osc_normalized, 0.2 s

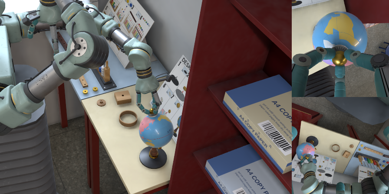R 252 6 611, 0 0 -100, 0 100 0, 142, tips 0 -82 147, 71 41 147, -71 41 147. L 604 -67 265, 15 -40 -90, 38 -82 43, 19, tips 0 16 146, 15 -9 146, -16 -10 146. Base. Camera 164 -1197 1533, 24 67 -70, 96 -28 7

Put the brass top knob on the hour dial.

[0.000, 0.000, 0.000, 0.000, 0.000, 0.000, -1.00, 0.000, 0.000, 0.000, 0.000, 0.000, 0.000, 0.000, 0.000, 0.000, -0.002, 0.005, -0.006, 0.094, -0.259, -0.582, 0.94, 0.000, 0.000, 0.000, 0.000, 0.000, 0.000, 0.000, 0.000, 0.000, 0.000, 0.000, 0.000]
